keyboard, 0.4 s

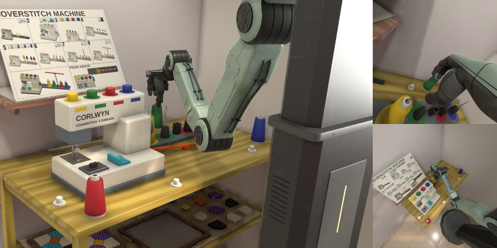R -94 434 1641, -10 95 30, -32 -31 89, 60, tips 19 17 149, 31 96 150, 8 96 150, -13 48 80. Base. Camera 615, 2 31 95, 100 -6 0

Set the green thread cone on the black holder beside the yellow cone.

> a2 f14 w64 e14
